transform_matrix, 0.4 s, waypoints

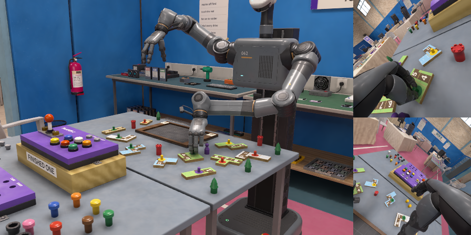R 490 -333 389, 0 0 -100, 100 0 0, 96, tips 17 -13 122, 29 106 123, 6 107 125, -13 40 67. L 555 -54 29, 4 3 -100, -86 -51 -5, 4, tips 16 -36 124, 25 -59 125, 6 -54 125, -13 -40 66. Base. Camera 1618 742 511, -74 -62 -25, -64 77 0
right matrix: 0.002 1.000 0.000 0.490 1.000 -0.002 0.002 -0.333 0.002 0.000 -1.000 0.389; gripper: 0.096; thumb: 0.017 -0.013 0.122; index: 0.029 0.106 0.123; middle: 0.006 0.107 0.125; ring: -0.013 0.040 0.067
left matrix: 0.506 -0.862 0.044 0.555 -0.863 -0.505 0.027 -0.054 -0.001 -0.052 -0.999 0.029; gripper: 0.004; thumb: 0.016 -0.036 0.124; index: 0.025 -0.059 0.125; middle: 0.006 -0.054 0.125; ring: -0.013 -0.040 0.066
base: 0.000 0.000 0.000

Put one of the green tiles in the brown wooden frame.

right matrix: 0.002 1.000 -0.001 0.490 1.000 -0.002 0.002 -0.332 0.002 -0.001 -1.000 0.389; index: 0.029 0.106 0.124; ring: -0.013 0.040 0.068
left matrix: 0.495 -0.868 0.043 0.554 -0.869 -0.494 0.028 -0.055 -0.003 -0.051 -0.999 0.043; gripper: 0.000; thumb: 0.021 -0.065 0.112; index: 0.024 -0.043 0.119; middle: 0.006 -0.043 0.118; ring: -0.013 -0.040 0.063
